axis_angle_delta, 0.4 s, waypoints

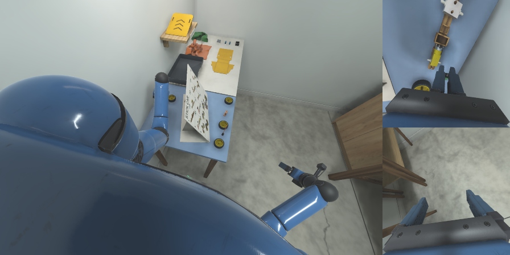R 511 -361 816, 54 13 -83, 2 -99 -14, 94. L 487 526 871, -6 25 -97, -44 86 25, 13. Base. Camera 88 35 1556, 43 26 -86, 52 -86 0

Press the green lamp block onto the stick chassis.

right position: 0.0 0.0 0.0
left position: 2.1 -1.6 0.6; rotation: -0.29 -0.44 0.85 42.3; gripper: 0.0
base: 0.0 0.0 0.0
